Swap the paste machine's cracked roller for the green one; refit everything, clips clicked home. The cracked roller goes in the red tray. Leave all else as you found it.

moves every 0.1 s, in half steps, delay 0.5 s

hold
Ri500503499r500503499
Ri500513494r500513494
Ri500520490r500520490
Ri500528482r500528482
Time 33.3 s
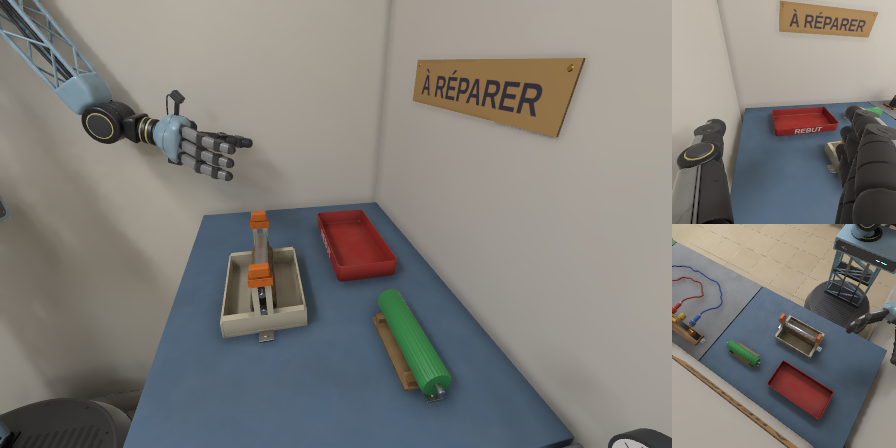C527 R442546435597522503503500400152t500408676i530590678m500590678r470590678e314433418

Ri500522485r500522485
Ri500515489r500515489
Ri500508494r500508494
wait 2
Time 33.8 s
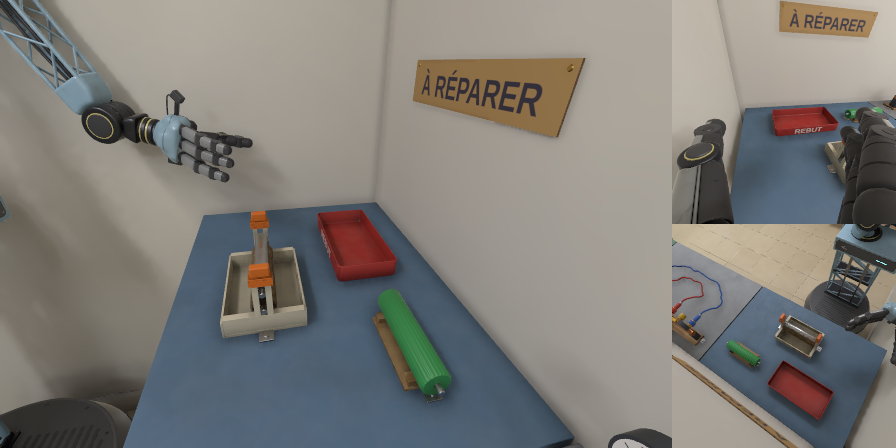C527 R442546435597522503503500400152t500408676i530605672m500590678r470605672e314433418

R502498499506502501500t500504500m500497500
R504498495514506502500t500507500m500493500
R511496487530512503500t500510500m500490500
R516494481546518506500t500511500m500489500
R522492472566526506500t500510499m500490499
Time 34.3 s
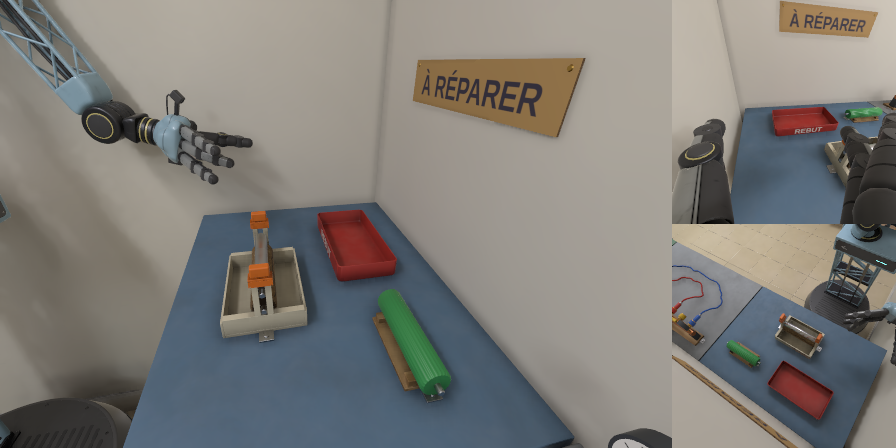C527 R442546435597522503503500400152t500407676i530624657m500590678r470624657e314433418

R527488466582534507500t500508499m500490499
R529488462591540506500t500507499m500490499
R529488462595544505500t500506500m500489500
R529490462594546504500t500507500m500489500e527480463
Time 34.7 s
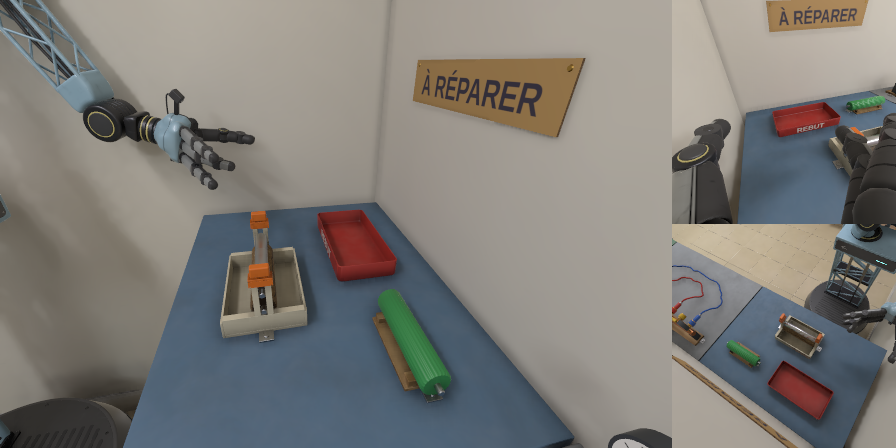C527 R443545433597523500497516401142t500416676i530625657m500581679r470625657e315432416

R529490459592548500500t500507500m500488500
R527490458589550500500t500508500m500488500
R527490458588550498500t500509500m500488500
R525490460584552496500t500509500m500488500
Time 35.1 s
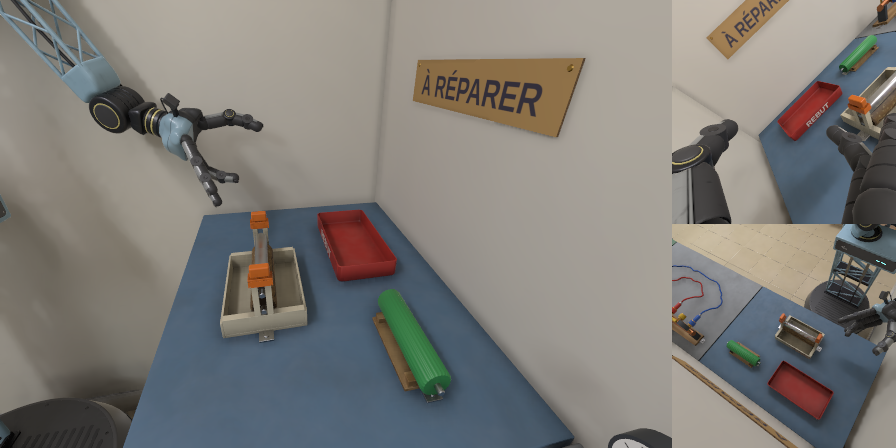C527 R448543426595530492473568432120t500426676i530625657m500568678r470625657e323427408

R525492460582552497500t500509500m500488500
R522494459579554497500t500509500m500488500
R523494456578556495500t500509500m500488500
R521496458575556495500t500509500m500488500
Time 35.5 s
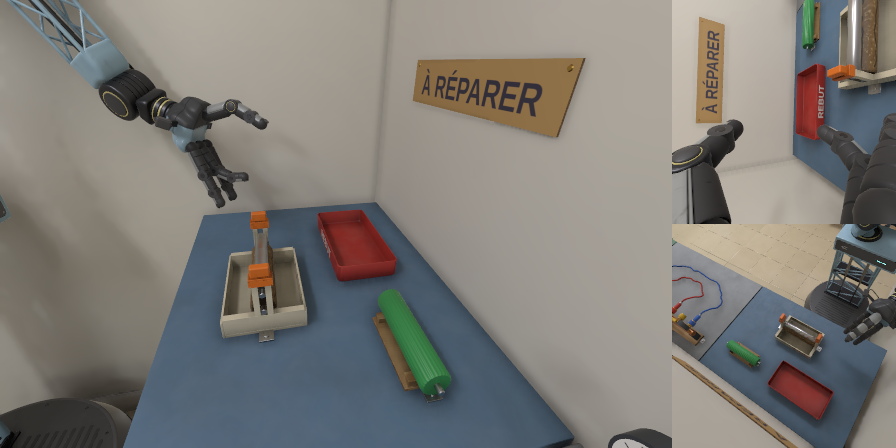C527 R454542417590539482461592503098t500433676i530625657m500555678r470625657e329422400

R521496458574556496500t500510500m500488500e512490472
R520496456571558496500t500511500m500496500
R520498456569558497500t500512500m500496500
R518498457568558495500t500512500m500497500
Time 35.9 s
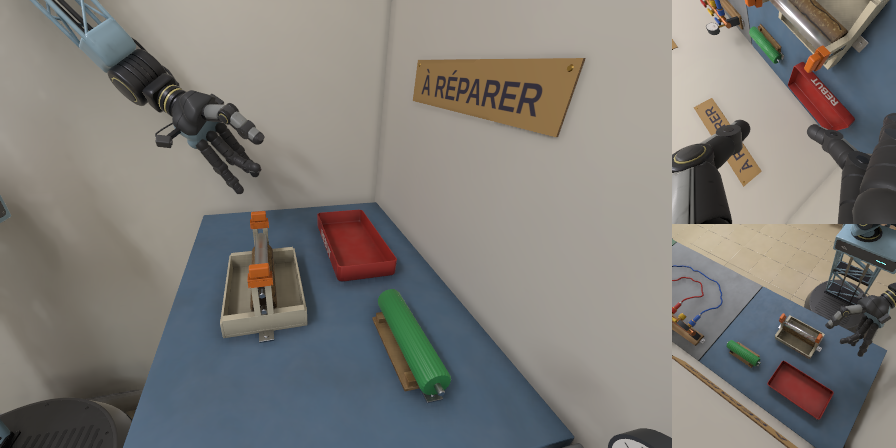C527 R459540408583549474479571567075t500443676i530625657m500541678r470625657e334419392

R518496453567558494500t500512500
R516500454565556495500t500512500
R514502455565556495500t500504499i500499501m500494499r500499501
R513502453564556496500t500513496i500496503m500478493r500496503
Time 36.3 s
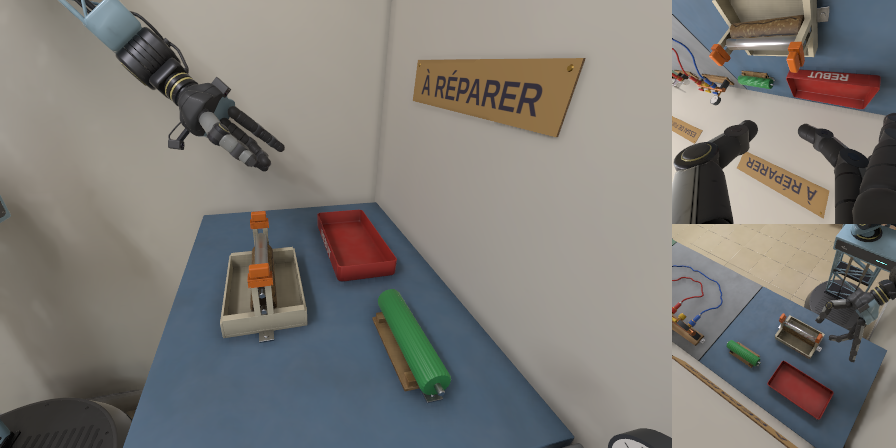C527 R463540399574561471517525595053t500453676i530625657m500530678r470625657e336417386

R510502453564554496500t500502500i500499500m500500501r500499500
R512502455561552495500t500504500m500499500
R510504453559552497500t500499502i500503498m500512504r500503498
R508506453558552498500t500500501m500507501
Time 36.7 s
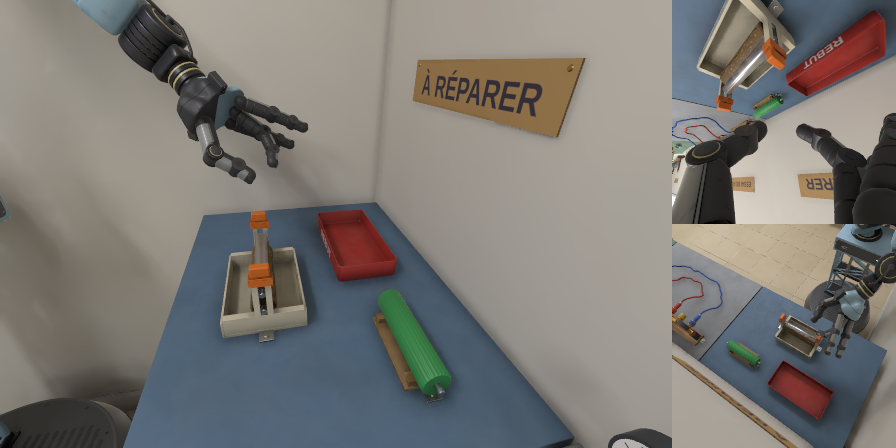C527 R467540389565571475556478580037t500467676i530625657m500527678r470625657e339415379

R508508453556550496500
R506506454549546496500
R503506460543540498500
R503506466539536499500
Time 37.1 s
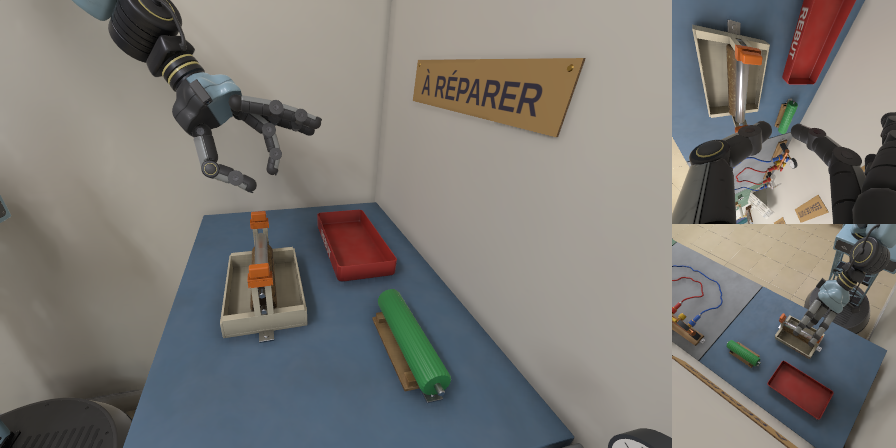C527 R469541380560579484578448534026t500471675i530623658m500520677r470623658e341413371

R503506466535532497500
R500508470530530498500
R500508473528528497500
R500506473528526497500
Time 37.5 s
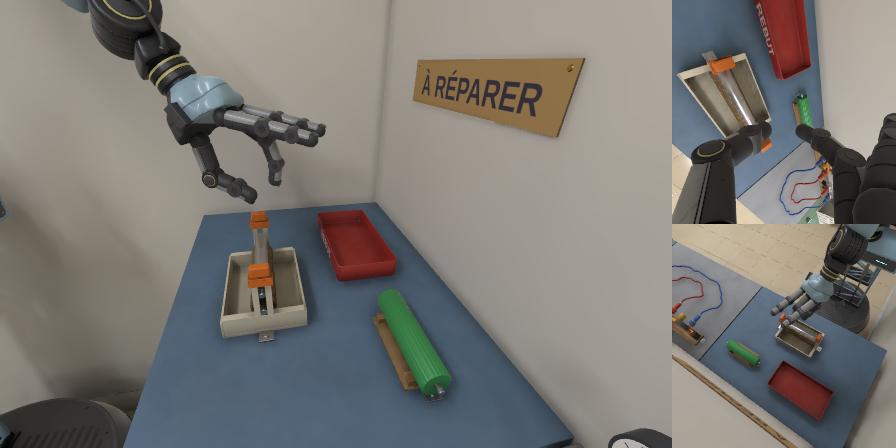C527 R470542370558581494580442483032t500471676i530625657m500526678r470625657e343411363

R500506476525522497500
R500506476520522498500
R500506480520520498500
R499506481520520498500
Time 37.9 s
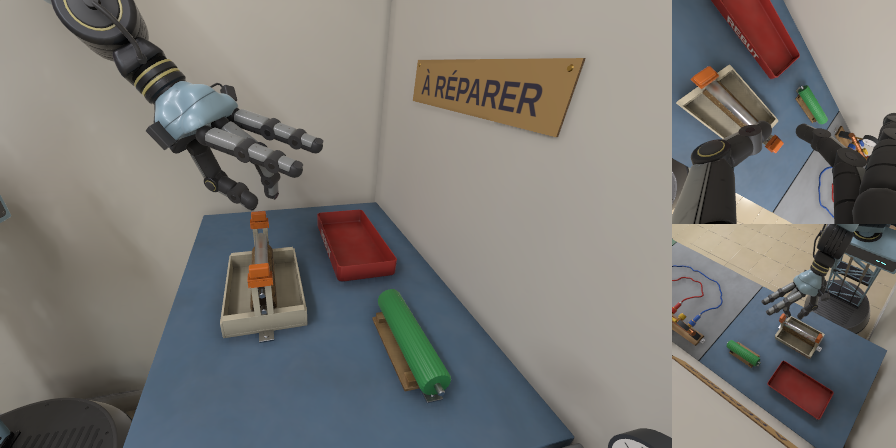C527 R471544364559581501570449451032t500471676i530625657m500527678r470625657e345410355

R500506476520520498500
R499506478519518499500
R500506483518518497500
R499506481518518497500
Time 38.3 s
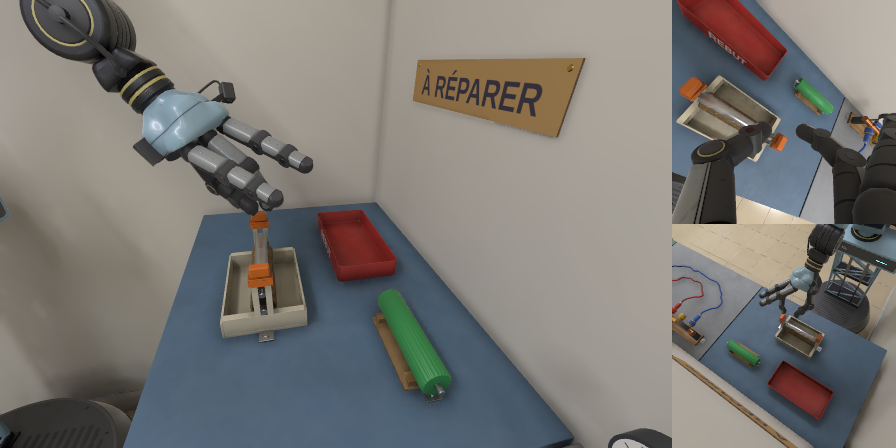C527 R471545359561579504559457432032t500471676i530625657m500527678r470625657e346410349

R498506480518518497500
R498508477520518498500e505502466
R498508474522520496500
R498510474524522495500
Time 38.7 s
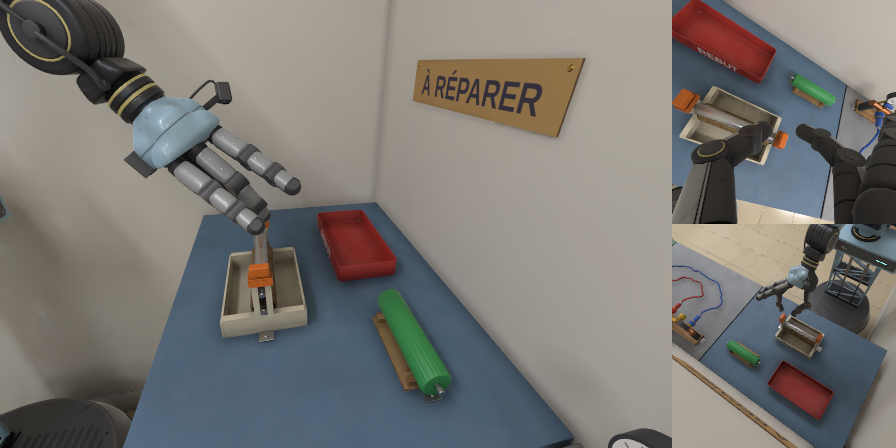C527 R471546354563577506548467419032t500471676i530625657m500527678r470625657e347410343

R497510475524522495500
R497510475522520496500
R496506481516514498500
R497504490510508497500
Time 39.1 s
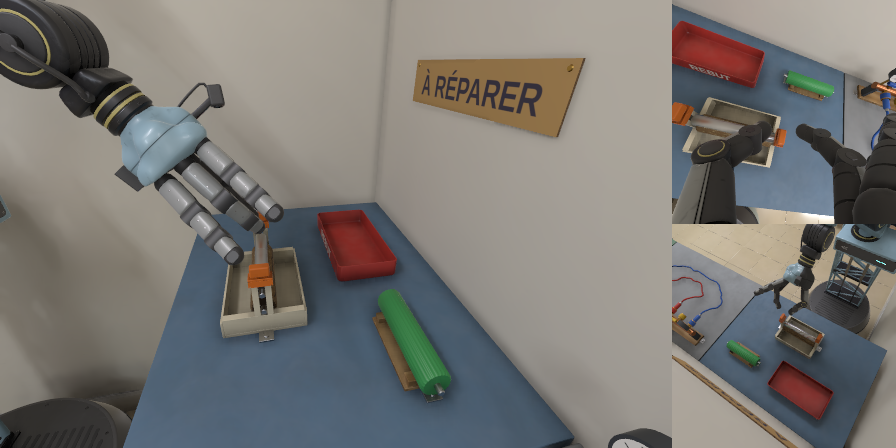C527 R471548350566575508535479409032t500471676i530625657m500527678r470625657e348410337

R499502496504504499500
hold
R502500499
hold
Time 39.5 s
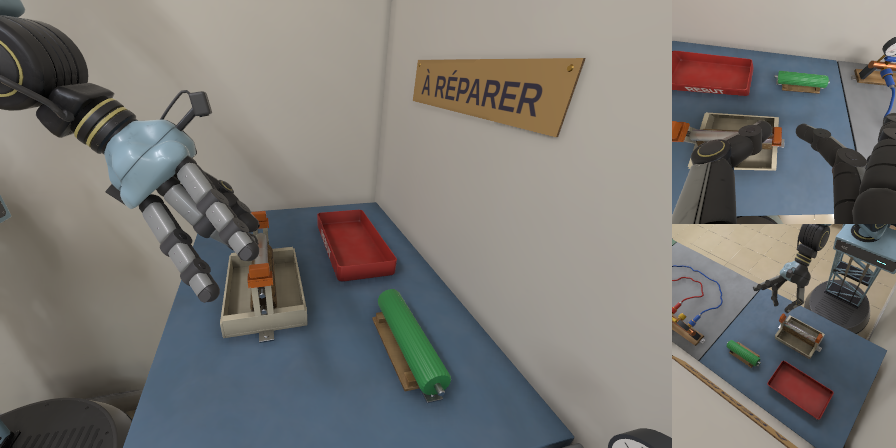C527 R470550344570571509520493402032t500471676i530625657m500527678r470625657e349411330

R500502500
R506514508e517504510
R512528516500498500500e535512511
R512548516
R505560506
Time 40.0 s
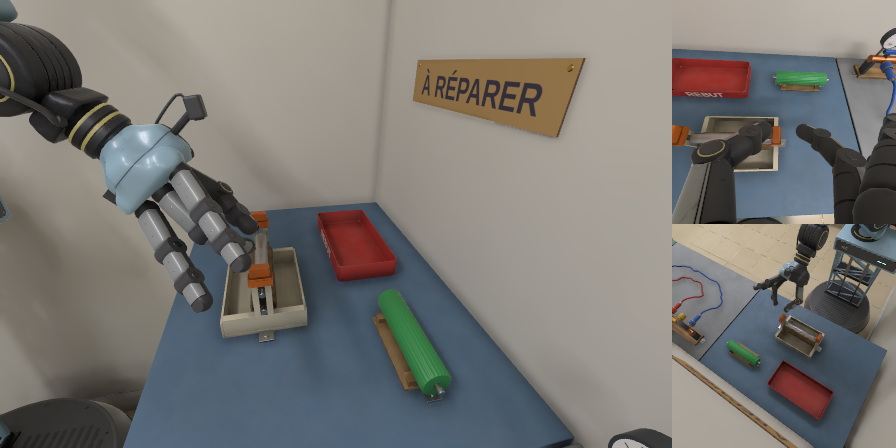C527 R470550343570571510518496402032t500471676i530625657m500527678r470625657e350411328

R501556502
R500544500
R499524498
hold
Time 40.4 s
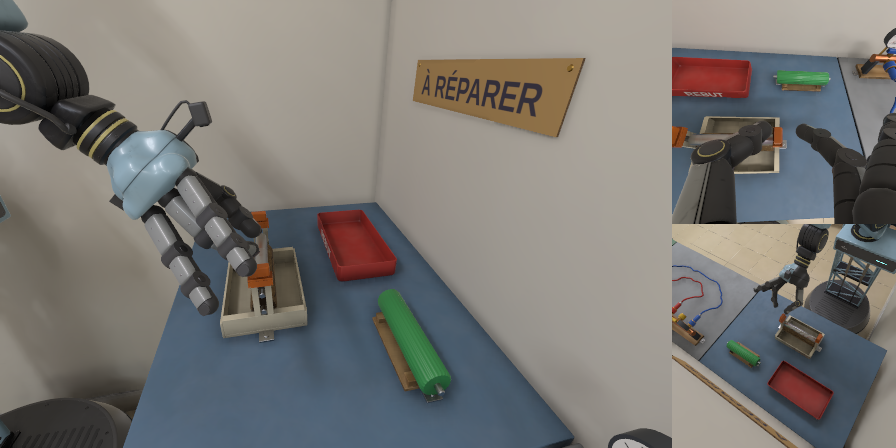C527 R471553345570571510518496402032t500471676i530625657m500527678r470625657e353412329

R498500501
hold
Rt500502500m500499500
R500502500t500505500m500496500
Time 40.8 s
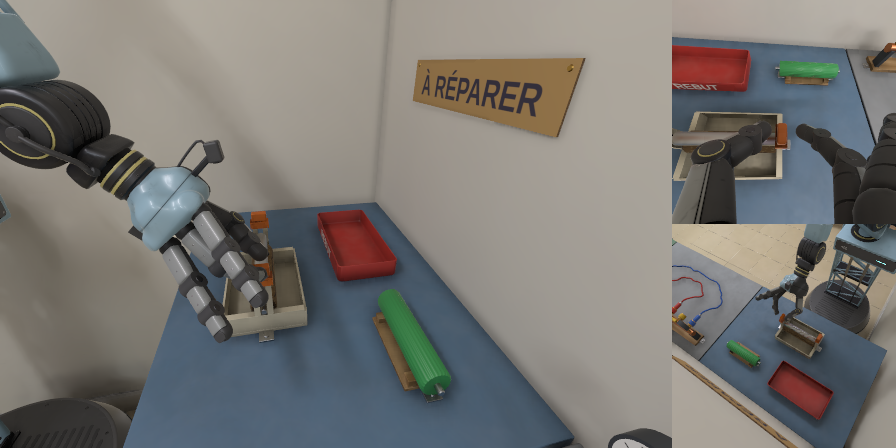C527 R472564346570571510519496402032t500471676i530625657m500527678r470625657e364417329

R500506503t500505500
R500506503t500505500m500496500
Rt500505500m500496500
Rt500505500m500496500
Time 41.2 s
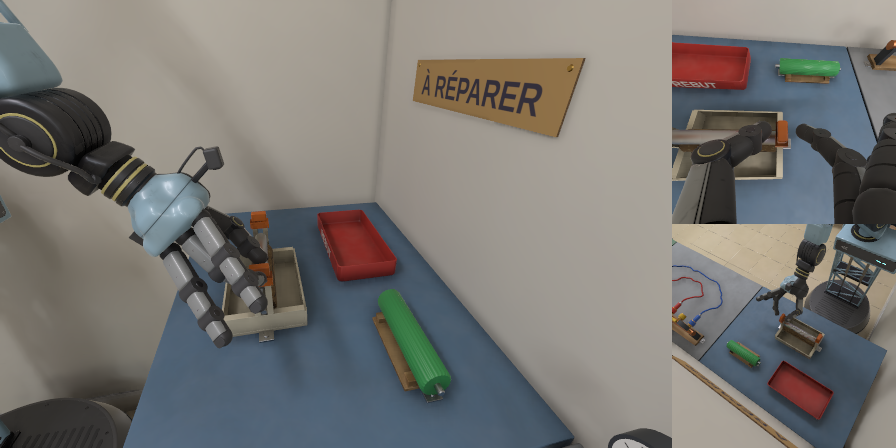C527 R472566346570571510518496402032t500471676i530625657m500527678r470625657e365417329

Rt500505500m500496500
Rt500505500m500496500
Rt500505500m500496500
Rt500500499m500496500
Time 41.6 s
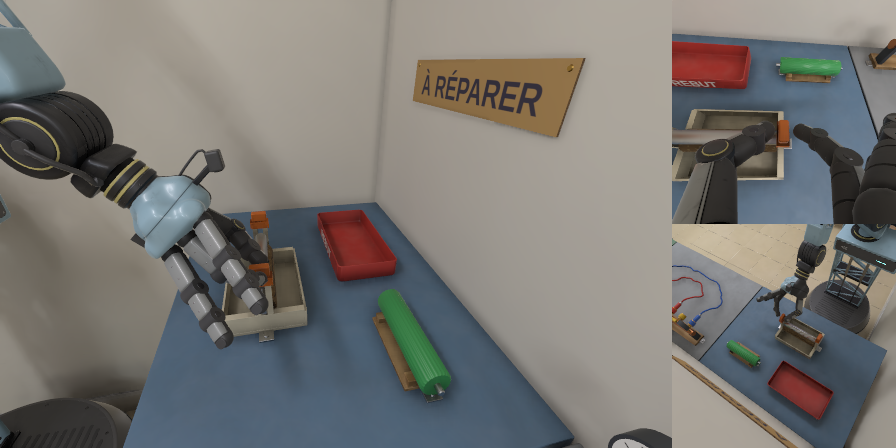C527 R472567346570571510519496402023t500476676i530625657m500523678r470625657e366418329

Rt500499499m500496500
Rt500505498m500495498
Rt500518493i500497503m500477489r500497503
R500492500t500529486i500493506m500463478r500493506
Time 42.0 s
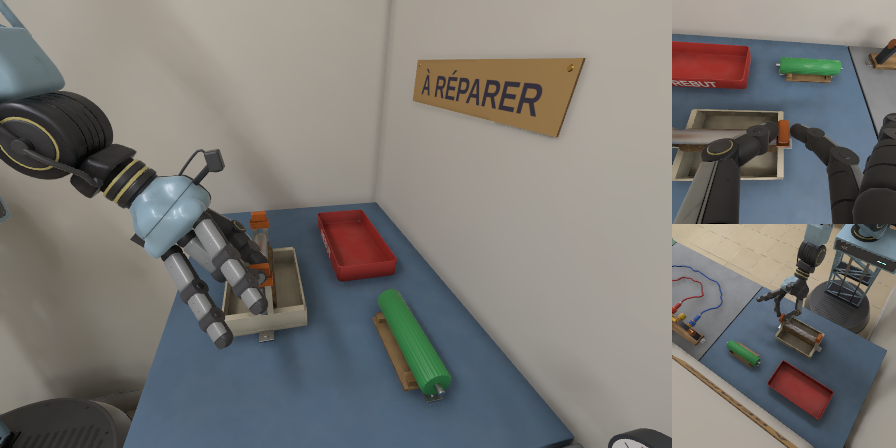C527 R472566346570571510519496402014t500481676i530625657m500518678r470625657e366418329

R500484500t500532483i500492506m500457472r500492506
R499472498i500492506m500457472r500492506
R498462497i500492506r500492506
R509470491i500492505r500492505
R520480480t500530484i500492505r500492505
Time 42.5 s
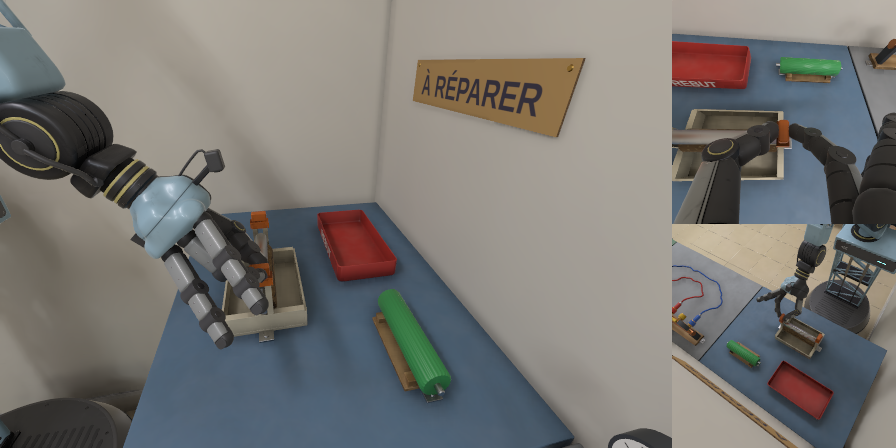C527 R472567346570571510519496402008t500483675i530623658m500514677r470623658e366418329

R535504463i500492505r500492505
R548532448i500492505r500492505
R563554437i500492505r500492505
R565562433499500498500i500492504r500492504
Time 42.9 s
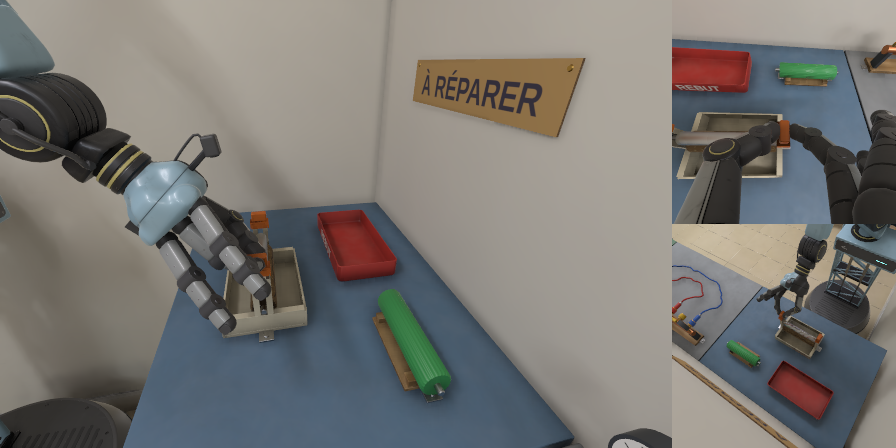C527 R472561346570571510518496402007t500484675i530614666m500514677r470614666e362415329

R562566435
R555574440499502498500
R540576456i500497501m500456472r500497501e570558471
R522574476e562552487
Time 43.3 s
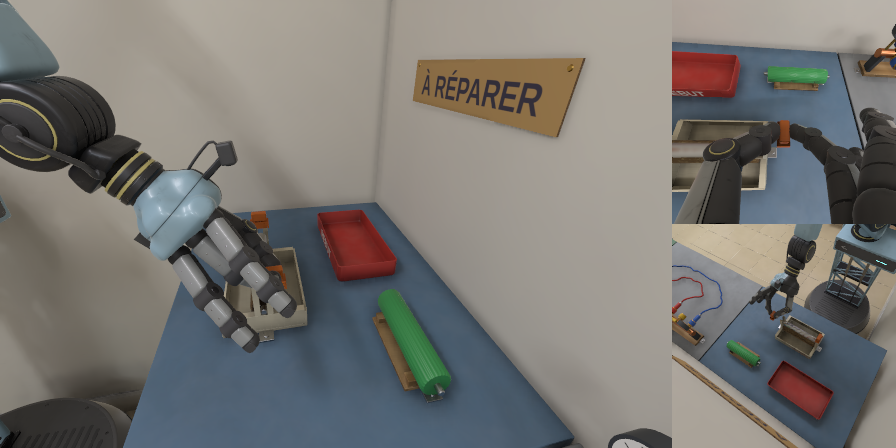C527 R480564337570571510519496402007t500484675i530604672m500514677r470604672e365418323

R507562493
R502548496
R500526500
hold
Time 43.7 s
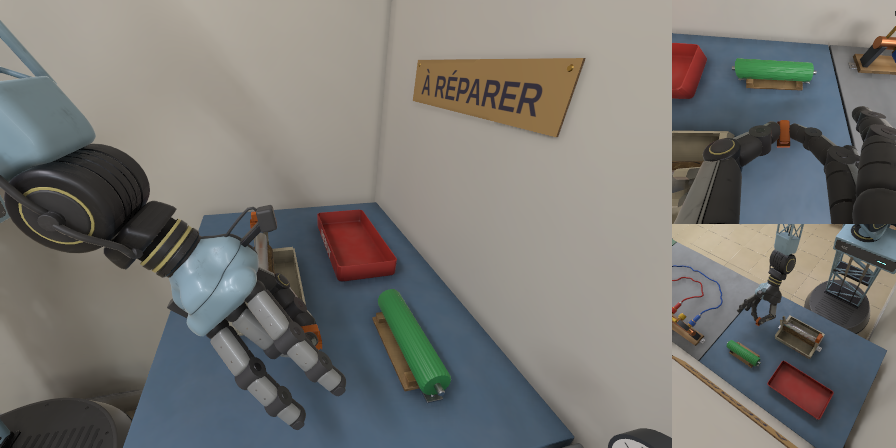C527 R493579324570571509518495402007t500484675i530597675m500514677r470597675e382430311

R498500501
hold
Rt500524488m500463479
R500502500t500510496m500485494
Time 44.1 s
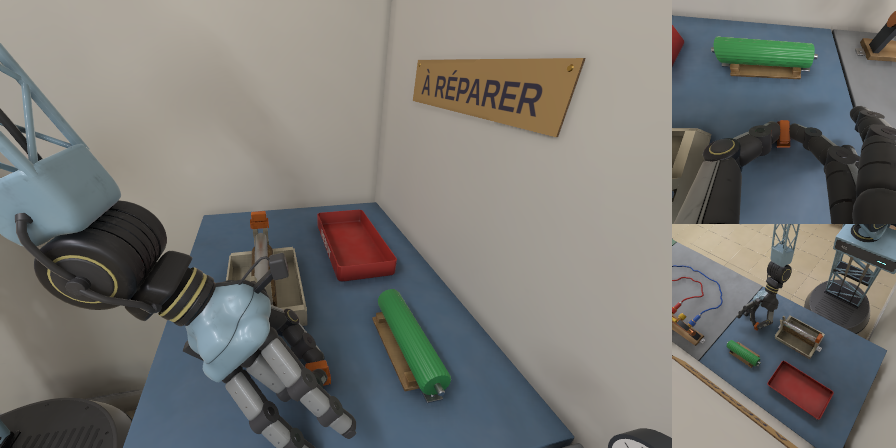C527 R495591322570570509518495402007t500484675i530595676m500514677r470595676e392439308

R500506500t500499500m500499500
Rm500501500
Rt500499500
hold
Rt500498500m500501500
